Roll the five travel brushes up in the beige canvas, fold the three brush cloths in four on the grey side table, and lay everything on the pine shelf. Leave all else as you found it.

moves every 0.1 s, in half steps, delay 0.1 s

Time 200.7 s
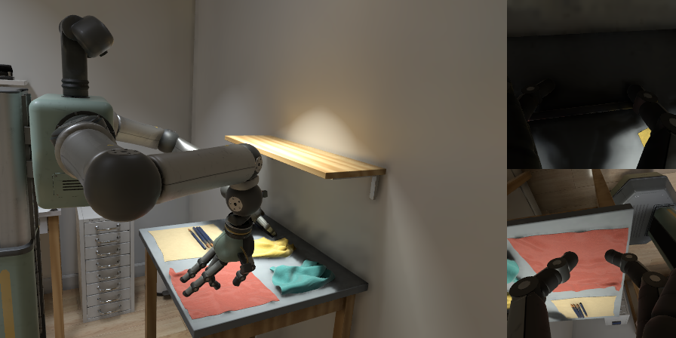C513 R491611444489597523409500459030t500475645i523603629m500523647r477598633e455535370 L525634589567570524532502405085t500552645i523403634m500450647r477398630e417559616

L496498502r500500499
L492498504r500498498
L488498507t500501500r500498498
L488500507r500496496
L488500507
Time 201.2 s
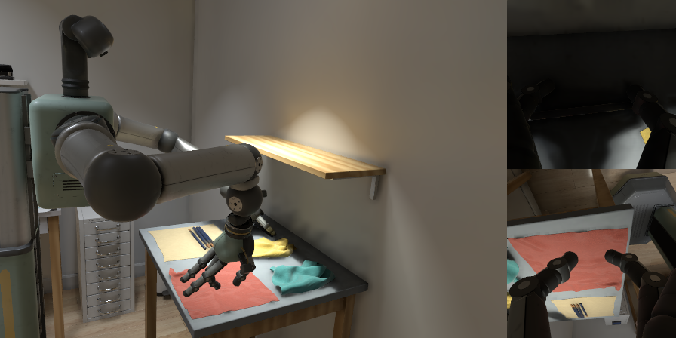C513 R491611444489597523409500459030t500475645i523603629m500523647r477598633e455535370 L524634590567570524532502405084t500551645i523403634m500450647r477400632e416559617

L487498506r500495495
L486498507r500495495
L487498508r500496496
L488498507r500499498
L489498505r500499499
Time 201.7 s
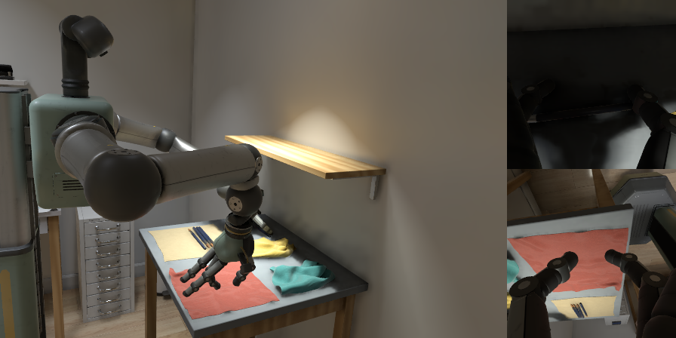C513 R491611444489597523409500459030t500475645i523603629m500523647r477598633e455535370 L522634591567570524532502405085t500552645i523403634m500450647r477398630e414558619

L488498507r500499499
L488500507
L487500506r500497497
L485500505
L486498503r500496496
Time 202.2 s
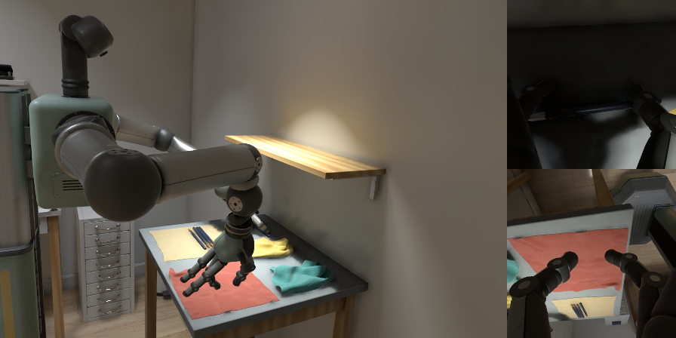C513 R491611444489597523409500459030t500475645i523603629m500523647r477598633e455535370 L519634593567570524532502405085t500552645i523403634m500450647r477400631e411558621

L487498501
L487498498
L487500498r500496495
L487500498
L486498496r500495495
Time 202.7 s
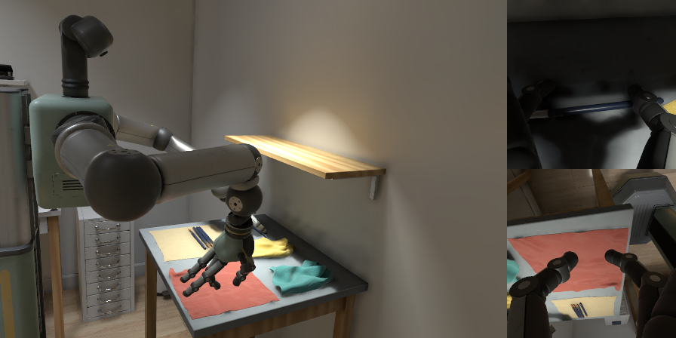C513 R491611444489597523409500459030t500475645i523603629m500523647r477598633e455535370 L516634593567570524532502405085t500552645i523403634m500450647r477399631e409558622

L486498496r500495494
L488498497r500495494
L488498497r500498497
L488498497r500499499
L488498497
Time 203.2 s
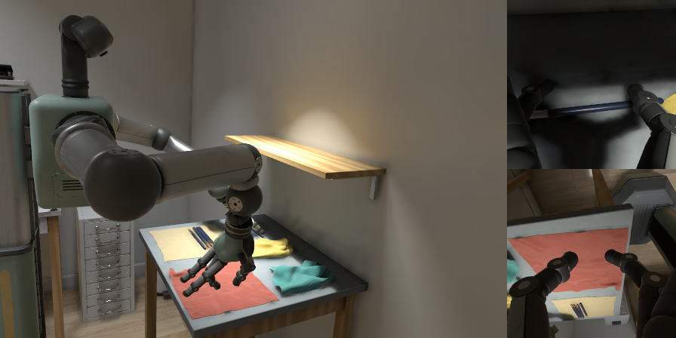C513 R491611444489597523409500459030t500475645i523603629m500523647r477598633e455535370 L513634591567570524532502405085t500552645i523403634m500450647r477398630e408558623

L488500497r500502502
L486500496r500501501
L486498496
L488498497r500500499
L489500495
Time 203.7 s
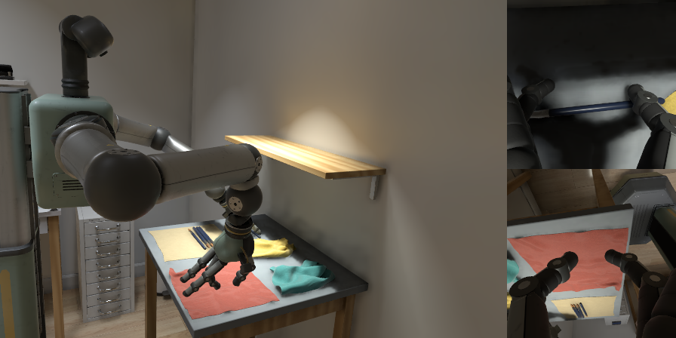C513 R491611444489597523409500459030t500475645i523603629m500523647r477598633e455535370 L510634590567570524532502405085t500552645i523403634m500450647r477401632e406558624

L487500494r500499498
L487500494r500495495
L489500495r500494494
L490500493
L488500492r500493493
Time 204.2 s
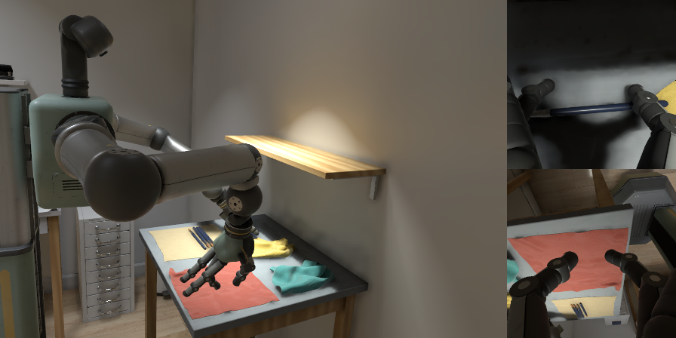C513 R491611444489597523409500459030t500475645i523603629m500523647r477598633e455535370 L507634589567570524532502405085t500552645i523403634m500450647r477401633e406558625

L488500492
L490498493r500493493
L490498493r500493493
L490498493r500494493
L490498493r500498498
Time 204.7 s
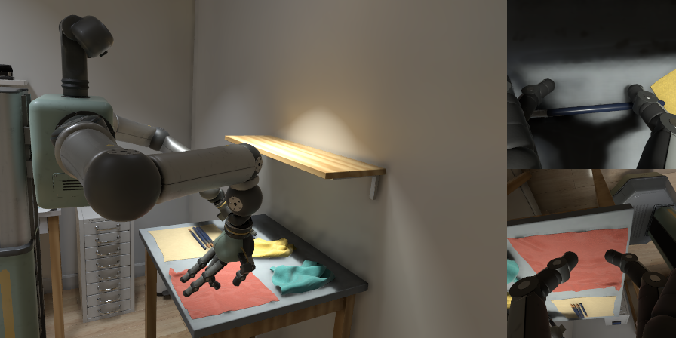C513 R491611444489597523409500459030t500475645i523603629m500523647r477598633e455535370 L505634587567570524532502405085t500552645i523403634m500450647r477397629e405559625

L490498493
hold
Lr500499499
Lr500499499
hold
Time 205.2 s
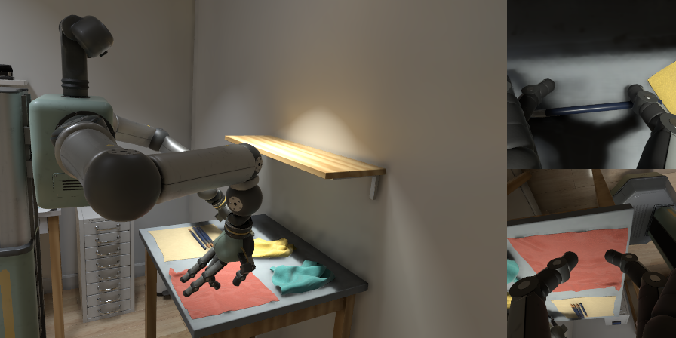C513 R491611444489597523409500459030t500475645i523603629m500523647r477598633e455535370 L504634585567570524532502405085t500552645i523403634m500450647r477397629e405559625

hold
hold
L498500499r500499499
L499500494500502500500
L498498492500504500500
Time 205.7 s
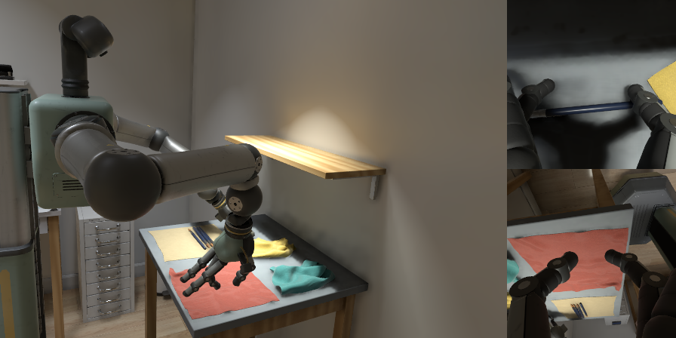C513 R491611444489597523409500459030t500475645i523603629m500523647r477598633e455535370 L504635585567570524532502405085t500552645i523403634m500450647r477398629e405559625

L498498489498504499500
L499498490498504499500
L498500492500504500500r500501501
L498498492501504498500
L497498491501506498500r500501501
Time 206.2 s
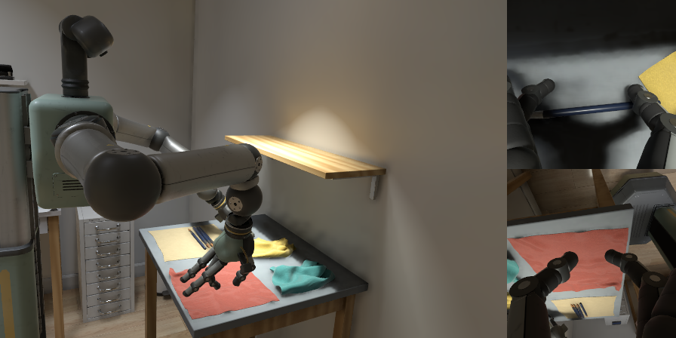C513 R491611444489597523409500459030t500475645i523603629m500523647r477598633e455535370 L504635582568570521529501404085t500552645i523403634m500450647r477398630e405559625

L496498492500508500500r500501501
L493500496500508500500
L492498497500506500500r500499499
L491498496500508500500r500501501
L492500495498508499500r500499499
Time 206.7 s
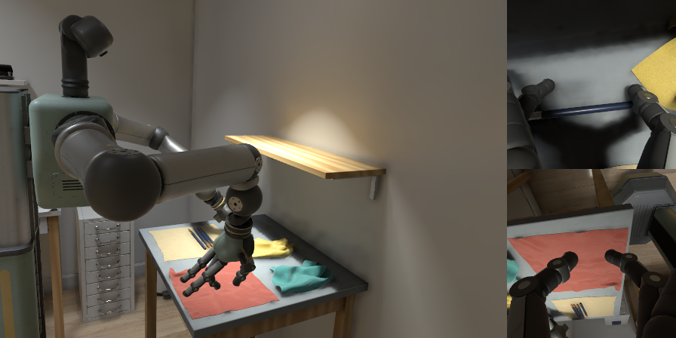C513 R491611444489597523409500459030t500475645i523603629m500523647r477598633e455535370 L503634580570570518523502403085t500552645i523403634m500450647r477399630e404558626

L492498497498508499500
L492498497500508500500r500498498
L492500497500508500500
L492500497500508500500
L492498497500508500500
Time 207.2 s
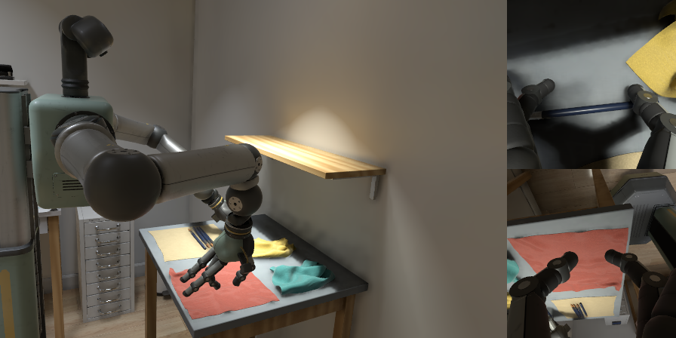C513 R491611444489597523409500459030t500475645i523603629m500523647r477598633e455535370 L502634579571570512515502401085t500552645i523403634m500450647r477399630e402557627

L491498496500508500500r500497497
L491500499498508499500
L491500499498508499500r500498498
L490498501500508500500
L490498501500508500500r500498498
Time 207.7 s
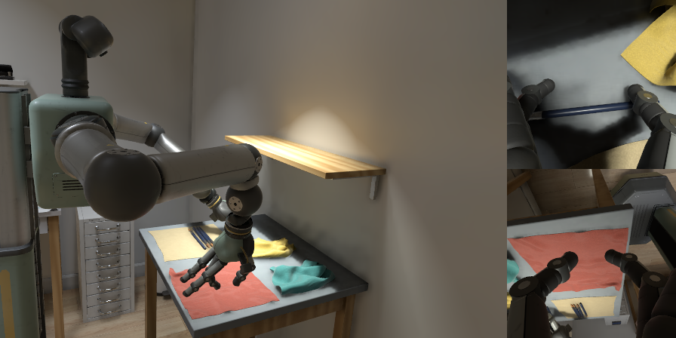C513 R491611444489597523409500459030t500475645i523603629m500523647r477598633e455535370 L500634578572569506508502400085t500552645i523403634m500450647r477398630e399556629

L491500499500508500500
L492500497500508500500
L491500499500508500500r500497497
L490498501500508500500
L490500501498508499500
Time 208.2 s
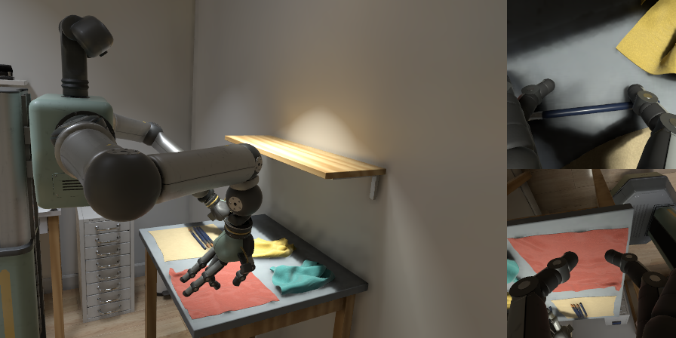C513 R491611444489597523409500459030t500475645i523603629m500523647r477598633e455535370 L498634578572570501500502400085t500552645i523403634m500450647r477399630e396555631

L493500500r500497496
L496500499500502500500r500497497
hold
hold
Lr500497497
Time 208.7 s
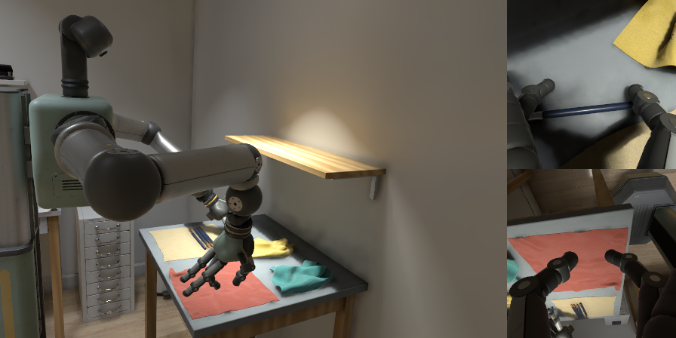C513 R491611444489597523409500459030t500475645i523603629m500523647r477598633e455535370 L497634577572570498496502400085t500552645i523403634m500450647r477398630e395554631

L497498501r500497496
L499490502
L502480504500498500500
L499472502498488503500
L493472500496478507500r500497497
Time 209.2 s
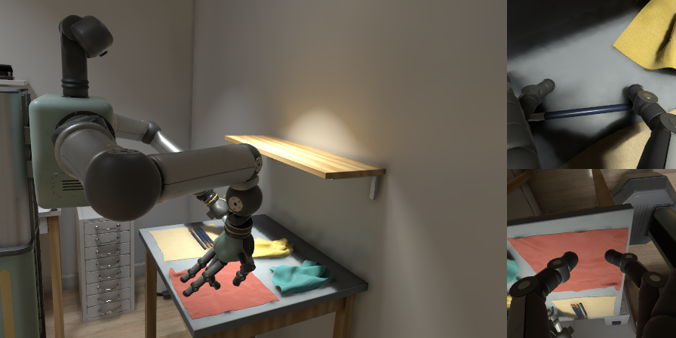C513 R491611445489597523409500459030t500475645i523603629m500523647r477598633e455535370 L497633578572570499497502400085t500552645i523403634m500450647r477399630e395553632

L491476499495472508500
L489482498495470508500
L487484498495470508500r500497497
L488484500495470508500
L488482500495470508500
